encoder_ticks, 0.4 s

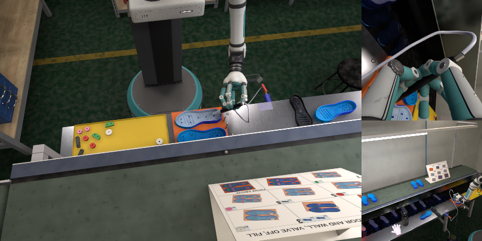R joints -48 55 112 66 -68 59, 592 270 162, 93 -24 -28, -14 -94 31, 16, tips 0 -10 139, 11 -10 141, 9 16 143, -7 18 143, -11 -9 142. Torso joints 764. Base. Camera 1037 -17 1035, -43 6 -90, 15 99 0
1505,2678,3317,2799,1277,2719,16,0,-10,139,11,-10,141,9,16,143,-7,18,143,-11,-9,142,764,0,0,2048

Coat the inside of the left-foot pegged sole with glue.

1533,2686,3287,2781,1294,2703,1,0,-2,134,1,17,127,6,-15,122,-8,-15,123,0,9,131,764,0,0,2048
